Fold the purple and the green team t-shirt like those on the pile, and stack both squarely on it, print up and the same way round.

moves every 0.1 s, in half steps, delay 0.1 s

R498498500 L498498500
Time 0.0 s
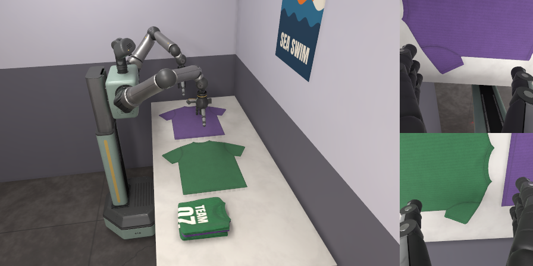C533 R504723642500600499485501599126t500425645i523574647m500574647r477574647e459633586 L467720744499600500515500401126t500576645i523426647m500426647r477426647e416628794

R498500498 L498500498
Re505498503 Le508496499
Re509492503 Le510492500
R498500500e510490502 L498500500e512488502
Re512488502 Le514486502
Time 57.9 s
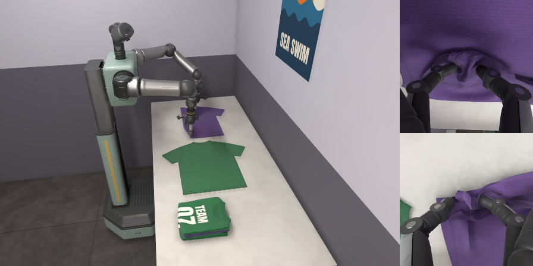C533 R481776687493600499485500599034t500474645i523601631m500526647r477600631e481664626 L486775766486599498515500401027t500523645i523398629m500479647r477397629e443659793

R501498492t500495500m500505500 Lt500505500m500496500
R501498492t500493500m500508500 Lt500507500m500494500
Rt500490500m500512499 Lt500510500m500490500
Rm500509500 Lt500512500m500488500
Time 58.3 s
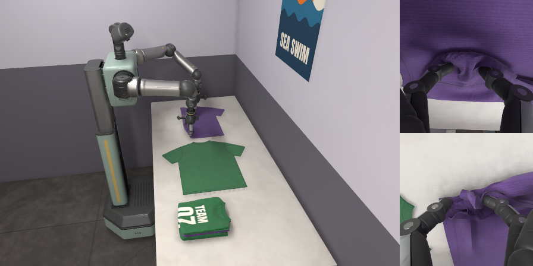C533 R481776685493600499485500599046t500469645i523601631m500532647r477600631e481664625 L486775766486599498515500401037t500528645i523398629m500474647r477397629e443659793

Rt500494500m500504500
hold
Rm500499500
hold
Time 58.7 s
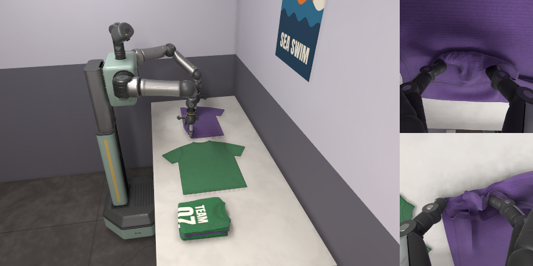C533 R481776686493600499485500599058t500462645i523601631m500538647r477600631e481664624 L486775766486599498515500401057t500538645i523398629m500463647r477397629e443659793

hold
R498496498 L500496498
R498492498 L502496500
R498488498 L506498499502500498500
R498484498 L508498499
R498478498 L508498499
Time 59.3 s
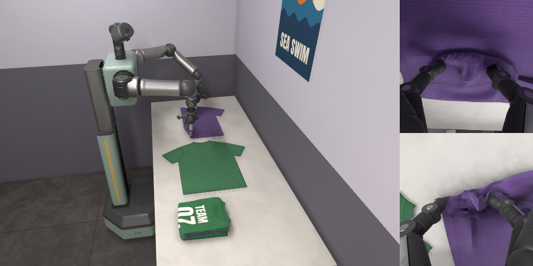C533 R481775686493600499485500599058t500462645i523601631m500537646r477600631e481663624 L487775766486599498515500401057t500538645i523398629m500463647r477397629e443659793

R498476498 L510498500500500498500
R498476498 L512498502
R498476498 L514498502500500498500
R498480498500494500500 L516498501502500498500
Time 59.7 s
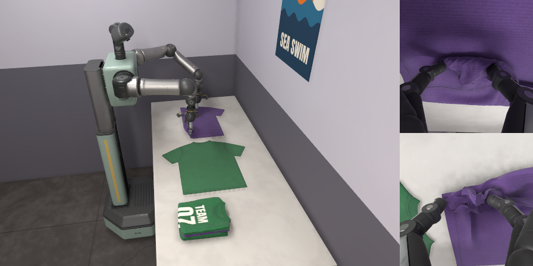C533 R481770686493600499485500599058t500462645i523601631m500537646r477600631e481661623 L490775766487599498515500401057t500538645i523398629m500463647r477397629e444659792

R498482498502486500500t500502500i500502498m500498500r500502498 L516498499502500498500
R498486498502478500500t500505500m500495500 L516496499499500496500
R497492496502472498500t500509500m500492500 L514496500
R496496499502470498500t500511500i500502498m500489500 L514496502502500498500
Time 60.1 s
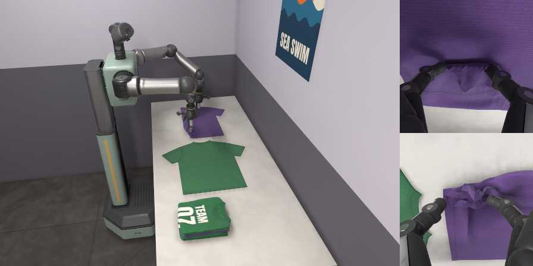C533 R481766686493600499475500597056t500463645i523601631m500536647r477600632e481658623 L494775767489599499514500401057t500538645i523398629m500463647r477397629e445659790

R496496499502470500500t500512500m500488500e500484510 L514498502502500498500
R498498498500470500500t500502499i500502498m500496499 L514498502
R498500498502468498500t500506499i500500499m500491498r500501499 L516496499501500496500
R494500499502470498500t500502500i500502498m500499500r500503497 L514496500
